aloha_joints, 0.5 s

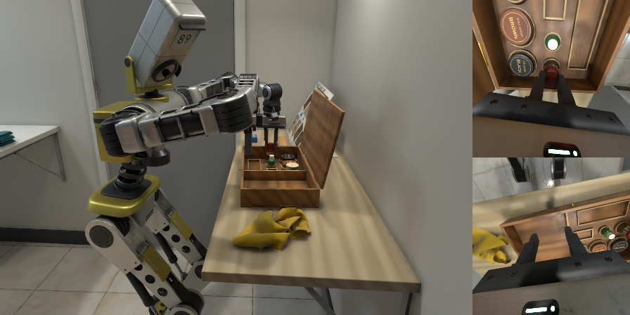R joints 103 5 -84 99 -76 94 -94, 333 61 963, 0 0 -100, -16 99 0, 52. L joints 109 69 -105 115 97 -90 135, 387 300 902, 0 0 -100, -100 2 0, 24. Torso joints 321. Base. Camera 494 -970 1311, -18 92 -34, 98 19 -1
[1.897, 1.197, -1.829, 2.010, 1.697, -1.562, 2.352, 0.21, 1.801, 0.081, -1.474, 1.723, -1.326, 1.646, -1.641, 0.47, 0.321, 0.000, 0.000, 0.000]

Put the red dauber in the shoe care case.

[1.848, 1.205, -1.847, 2.021, 1.652, -1.511, 2.357, 0.12, 1.801, 0.082, -1.474, 1.723, -1.326, 1.646, -1.640, 0.47, 0.321, 0.000, 0.000, 0.000]
